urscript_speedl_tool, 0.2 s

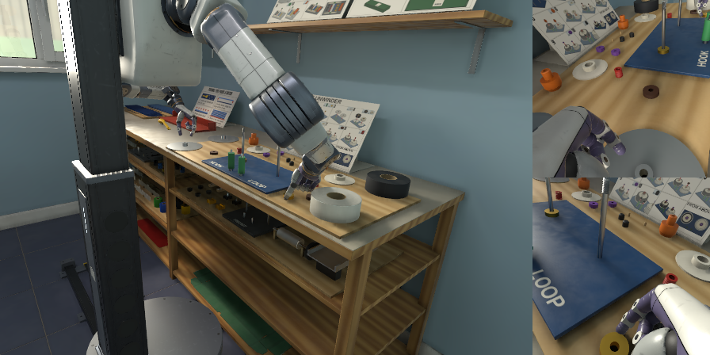R 94 384 954, -41 90 15, 34 0 94, 19, tips 16 23 125, 15 69 126, 6 43 74, -10 40 66, -21 39 60. L -353 340 1521, -3 90 -44, -100 0 8, 22, tips 15 -21 124, 15 -72 125, 6 -44 74, -10 -40 66, -22 -39 60. Base. Camera 1208, 2 33 94, 100 -5 0

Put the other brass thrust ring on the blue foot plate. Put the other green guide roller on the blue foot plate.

speedl(in_tool([0.000, 0.000, 0.000, 0.00, 0.00, 0.00]), a=5) # right
rq_move(249) # right
set_thumb([0.003, 0.059, -0.015]) # right
set_index([0.006, -0.060, -0.015]) # right
set_middle([0.000, -0.001, -0.018]) # right
set_ring([0.000, 0.000, -0.017]) # right
set_little([-0.002, 0.000, -0.010]) # right
speedl(in_tool([0.000, 0.000, 0.000, 0.00, 0.00, 0.00]), a=5) # left
rq_move(197) # left
set_thumb([0.000, 0.000, 0.000]) # left
set_index([0.000, 0.000, 0.000]) # left
set_middle([0.000, 0.000, 0.000]) # left
set_ring([0.000, 0.000, 0.000]) # left
set_little([0.000, 0.000, 0.000]) # left
set_base([0.000, 0.000, 0.00])
